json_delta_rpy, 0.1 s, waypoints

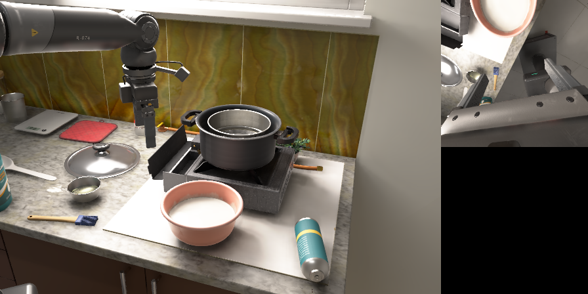R 434 209 1174, 0 0 -100, 0 -100 0, 110. Camera 285 -625 1568, 33 82 -46, 93 -37 1

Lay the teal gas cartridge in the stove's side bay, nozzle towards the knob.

{}
